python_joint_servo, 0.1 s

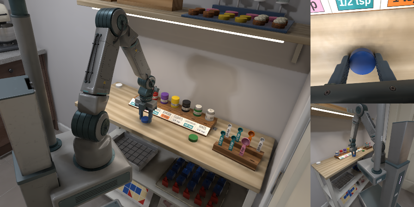R joints -41 24 -18 130 15 27 -13, 401 160 861, 1 0 -100, 42 -91 1, 45. Torso joints 496. Base. Camera -134 -684 1544, 50 71 -50, 84 -55 6
arm.servo_j([-0.713, 0.420, -0.307, 2.274, 0.255, 0.470, -0.226])
arm.gripper.move(0.045)
torso.move(0.496)
base.move(0.000, 0.000, 0.000)

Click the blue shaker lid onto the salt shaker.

arm.servo_j([-0.757, 0.400, -0.326, 2.205, 0.220, 0.558, -0.178])
arm.gripper.move(0.035)
